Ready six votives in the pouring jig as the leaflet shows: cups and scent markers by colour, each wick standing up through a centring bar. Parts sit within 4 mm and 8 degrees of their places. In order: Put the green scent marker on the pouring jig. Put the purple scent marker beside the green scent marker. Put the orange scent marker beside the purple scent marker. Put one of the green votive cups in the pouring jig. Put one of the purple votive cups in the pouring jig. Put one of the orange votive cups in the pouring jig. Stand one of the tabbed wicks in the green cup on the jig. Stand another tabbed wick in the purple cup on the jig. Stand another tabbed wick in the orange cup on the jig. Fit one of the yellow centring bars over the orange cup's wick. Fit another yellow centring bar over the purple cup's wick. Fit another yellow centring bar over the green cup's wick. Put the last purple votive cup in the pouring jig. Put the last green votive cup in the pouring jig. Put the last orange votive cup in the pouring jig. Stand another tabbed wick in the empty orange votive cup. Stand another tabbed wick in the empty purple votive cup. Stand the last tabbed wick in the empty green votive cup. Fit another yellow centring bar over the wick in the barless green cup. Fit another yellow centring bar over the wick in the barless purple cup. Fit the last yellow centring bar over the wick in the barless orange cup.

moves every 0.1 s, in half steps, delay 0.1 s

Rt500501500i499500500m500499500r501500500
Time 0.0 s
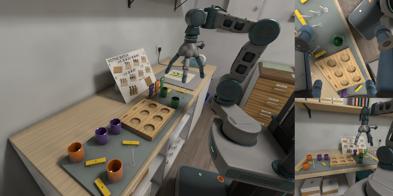C530 R553565432500600500477500403161t500407658i593500658m500593658r407500658e618509409

R500500500500516500500t500512500i488500500m500488500r512500500
R500500500500542500500
R500500500500564500500t500511499i489500499m500489499r511500499
R500500500500578500500t500510499i490500499m500490499r510500499
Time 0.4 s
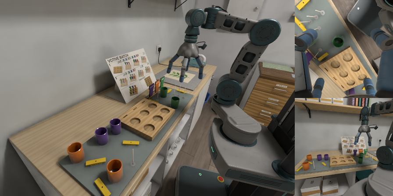C530 R553565432500600500458500409146t500418658i583500658m500583658r417500658e618509409

R500500500500580500500t500511500i489500500m500489500r511500500e510500506
R500498498500572500500t500513500i488500500m500488500r512500500
R502498500500550500500t500513500i488500500m500488500r512500500
Rt500512500i488500500m500488500r512500500
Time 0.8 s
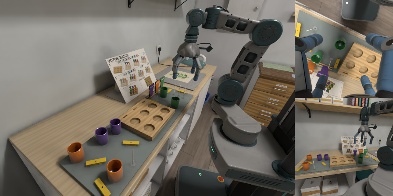C530 R553565432500600500417500444120t500431657i571500658m500571658r429500658e620509409

R498502500500504500500t500512500i488500500m500488500r512500500
Rt500512500i488500500m500488500r512500500
R500500500t500512500i488500500m500488500r512500500
Rt500512500i488500500m500488500r512500500
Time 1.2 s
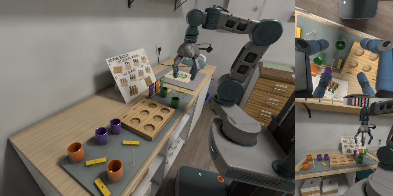C530 R552565432500600500415500448091t500447657i557500658m500557658r443500658e620509409

R500496500t500512500i488500500m500488500r512500500
R500484500t500512500i488500500m500488500r512500500e500482502
R500466500t500512500i488500500m500488500r512500500e500464502
R500452500t500511500i487500500m500487500r513500500e502454502
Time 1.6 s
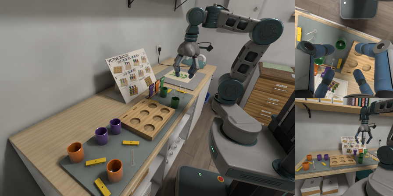C530 R553563432500600500415500448063t500461657i543500658m500543658r457500658e620508409

R500450500t500505500i488500500m500488500r512500500e502454502
R500454500t500504500i494500500m500494500r506500500e500456500
R500466500i498500499m500498499r502500499e498460498
R500484500t500507498i492500497m500492497r508500497e498478498
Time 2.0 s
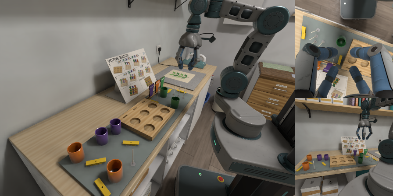C530 R553553432500600500415500448043t500470658i531500658m500531658r469500658e620498410

Rt500501500i498500500m500498500r502500500e500494498
hold
Rt500497501
hold
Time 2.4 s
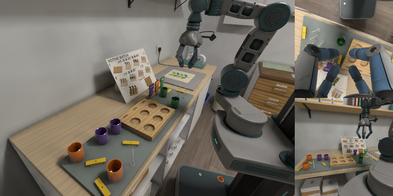C530 R553552432500600500415500448039t500471657i529500657m500529657r471500657e620496409

hold
B504500500
B513500500
R496500500 B521500500
B519500500
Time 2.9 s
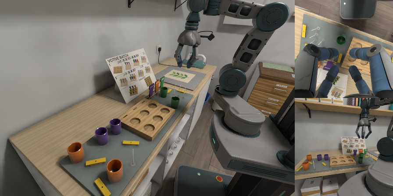C530 R549552432500600500415500448040t500471657i529500658m500529658r471500658e618496410

hold
hold
hold
hold
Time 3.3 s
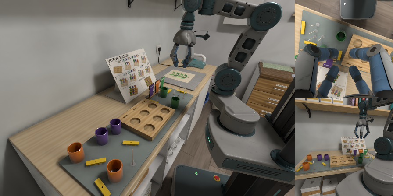C530 R546551433500600500415500448040t500471657i529500658m500529658r471500658e613496411

hold
hold
hold
hold
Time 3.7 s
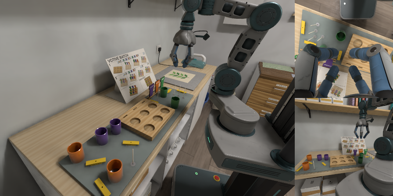C530 R546552433500600500415500448040t500471657i529500658m500529658r471500658e613496411

R497506512e487506479
R495512526500502500500e468512453
R490520534500504500500e457512442
R492526548500506500500e455502468
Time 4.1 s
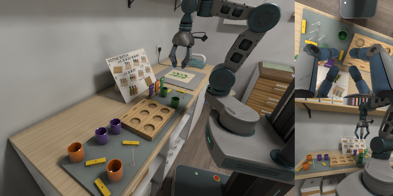C530 R545553436500600500415500448040t500471657i529500658m500529658r471500658e610497407

R493532566500508500500e458492500
R490542586502512500500
R486550593502516500500
R484552595502518500500
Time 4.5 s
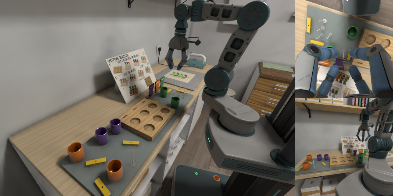C530 R543560449500600499412499453040t500471657i529500658m500529658r471500658e600496406

R484554597502518500500
R484554597502516500500
R484554597504518500500
R484554597504518500500
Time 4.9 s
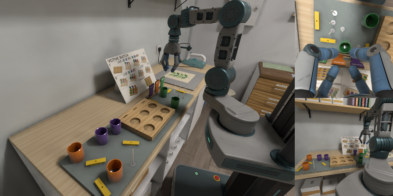C530 R539573471500600499406500465040t500471657i529500658m500529658r471500658e589495418

R484556595502516500500
R484554591502514500500
R486552585502512500500
R489546564504508502500
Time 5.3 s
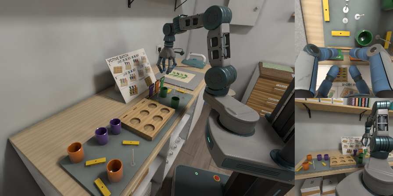C530 R536584491501600499403500476040t500471657i529500658m500529658r471500658e578499434

R494540538
R497524516502502500500
R498508506502502500500
hold
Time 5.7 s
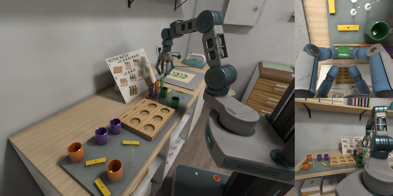C530 R535591498500600499402500479040t500471657i529500658m500529658r471500658e574504441

hold
hold
R496520502t500505500i495500500m500495500r505500500
R494538502
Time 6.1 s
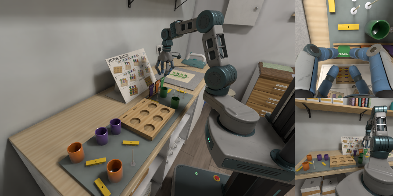C530 R535591498500600500402500479040t500471657i529500658m500529658r471500658e574504441

R494546502t500505500i495500500m500495500r505500500
R494540502t500505500i495500500m500495500r505500500
R498530502t500505500i495500500m500495500r505500500
R500518500t500505500i495500500m500495500r505500500
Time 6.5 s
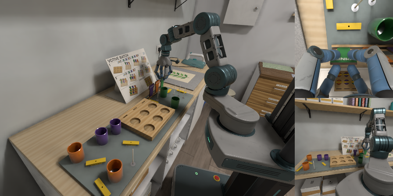C530 R534600499500600500402500479027t500477658i523500658m500523658r477500658e572506444

R500508500t500505500i495500500m500495500r505500500
Rt500505500i495500500m500495500r505500500
Rt500505500i495500500m500495500r505500500
Rt500505500i495500500m500495500r505500500
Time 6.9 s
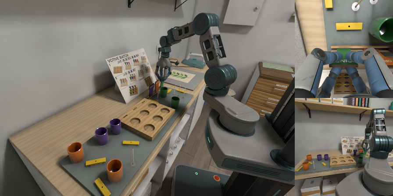C530 R534602499500600500402500479017t500483658i518500658m500518658r482500658e571506445

Rt500501500i494500500m500494500r501500500
Rt500503498i495500497m500495497r505500497
Rt500507496i490500494m500490494r511500494
Rt500511494i486500491m500485491r516500491
Ri486500492
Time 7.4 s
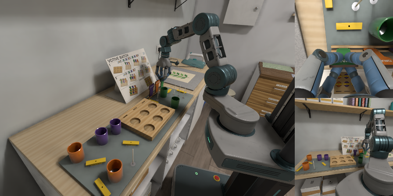C530 R534602499500600500402500479011t500486657i515500658m500515658r484500657e571506445

R500490500t500509495
R500470500
R500444500
R500420500
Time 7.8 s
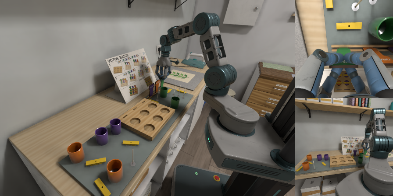C530 R534599499500600500402500479009t500487657i514500657m500514657r485500657e572506444

R498404496
R496398490
R485416467
R467450434
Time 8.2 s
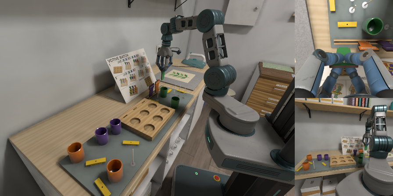C530 R533580498500600501402500479009t500487657i514500657m500514657r485500657e574502439

R452480410
R450494402e498484452
R452500402
R452500404
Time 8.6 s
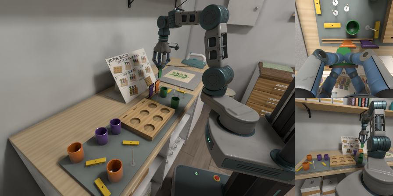C530 R525574481500600501402500479009t500487657i514500657m500514657r485500657e574498429

R448500402
R448500402
R452500402
R452502402
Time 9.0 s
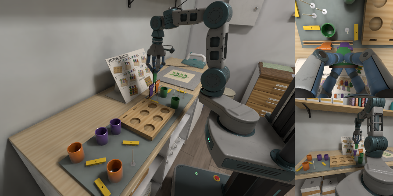C530 R514574461500600501402500479009t500487657i514500657m500514657r485500657e572496419

R450508404
R450516406
R452522406
R452526406
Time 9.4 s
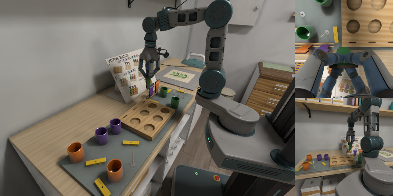C530 R504575441500600501402500479009t500487657i514500657m500514657r485500657e569496412

R454530406502500504500
R454532406506500508500
R456530406509498516500
R458528408515500527500
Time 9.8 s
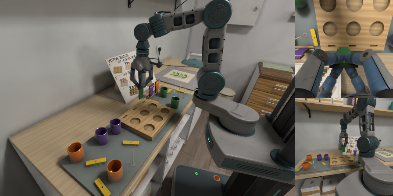C530 R494582421498600503402498479009t500487657i514500657m500514657r485500657e563496405

R460528412519500531500t500508496m499485492
R462528414519500529500
R467530430515500523500
R478530455509500516500
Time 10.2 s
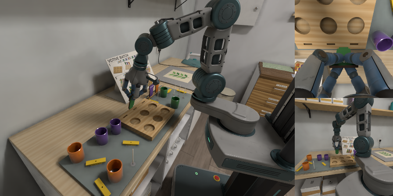C530 R486587405481597513404484478009t500487657i514500657m500514657r485500657e564495396

R491522478506500510500
R496512492
hold
hold
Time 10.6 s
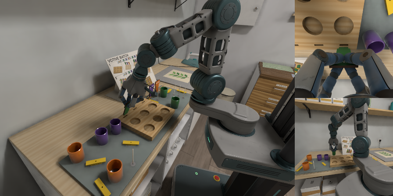C530 R482593396471594519406476477009t500487657i514500657m500514657r485500657e561495393

hold
R500510502500500502500
R500520502500500504500
R502520500
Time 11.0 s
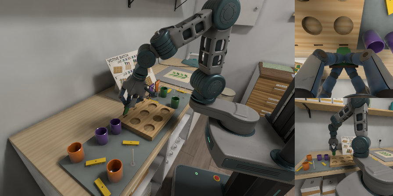C530 R482593396471594519406475477009t500487657i514500657m500514657r485500657e561495393

R502512500
R500506500498500498500
R498502500496500496500
R494498504492500490500
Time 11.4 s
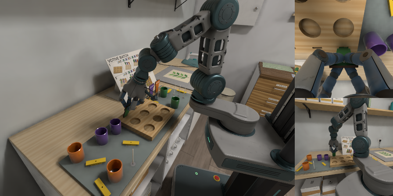C530 R482596396470594519406475477009t500487657i514500657m500514657r485500657e560495393

R490496508489500483500
R484496509485500477500
R479498513483500473500m499485491r513500493
R477502515483500473500
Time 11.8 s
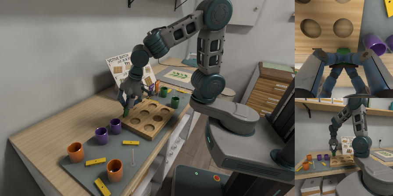C530 R480596397481597512404483479009t500487657i514500657m500514657r486500657e555496394

R477504515483500475500
R483508511489500483500
R492512508494500492500
R498508502m499485492
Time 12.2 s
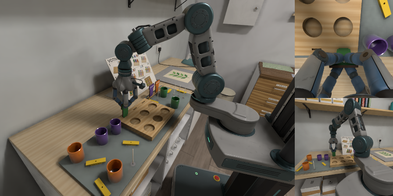C530 R476596400497600502402497480009t500487657i514500657m500514657r486500657e543500397

Rm499485492
R498500500500500502500m499485492
R500500500i487499493m499485492r513499493
Ri487499493m499485492r513499493
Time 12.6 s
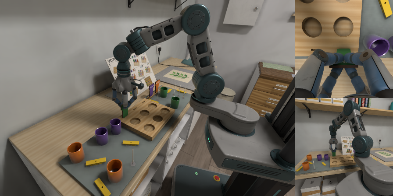C530 R476598400499600500402499480009t500487657i514500657m500514657r486500657e541501397

Rt500504498i493500497m499492496r507500497
Rt500500499i500500499m500500499r501500500
R500502500t500498500i502500500m500502500r498500500
Rt500496500i504500500m500504500r496500500
R500492500t500489500i511500500m500510500r489500499
R500472500t500484500i516500500m500516500r484500500
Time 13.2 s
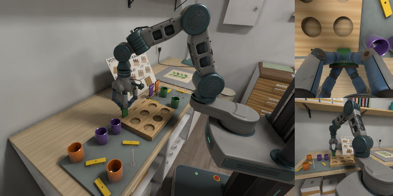C530 R476598400498600500402498480015t500483657i517500657m500517657r482500657e542501397

R505454512t500488500i512500500m500512500r488500500
R517444531t500495500i506500500m500506500r494500500e533492520
R532454555r499500500
R545478578
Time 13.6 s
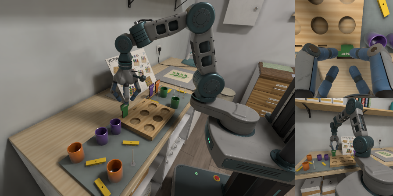C530 R478589404498600500402498480041t500470657i530500657m500530657r470500657e546499399

R550498588t500500501
R550504592500498498500
R550502594
R552502592500500498500
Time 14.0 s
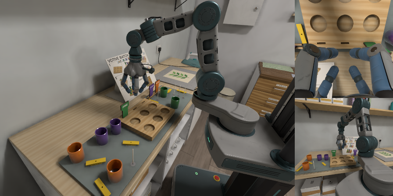C530 R488587423498600500402499479041t500470658i530500657m500530657r470500657e555498406

R552504592
R552504592500500498500
R550504592
R550502592
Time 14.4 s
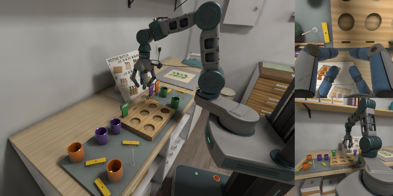C530 R499588442499600500402499479041t500470658i530500657m500530657r470500657e561498414

R550504588
R548506584
R537510570
R524518545
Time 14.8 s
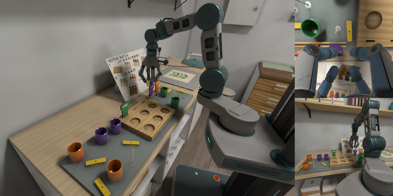C530 R509589460499600500402499479041t500470658i530500657m500530657r470500657e565498421

R513518523
hold
R502502502
hold
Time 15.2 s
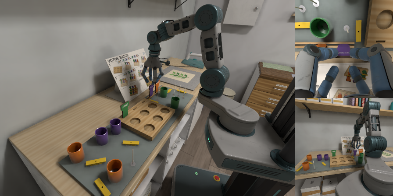C530 R512592465500600500402500479041t500470658i530500657m500530657r470500657e565499425

hold
R500516498t500506500i496500501m500496501r504500501
R500532498
R500540500500500498500i496500500m500496500r504500500
R500536500t500506500i494500500m500494500r505500500
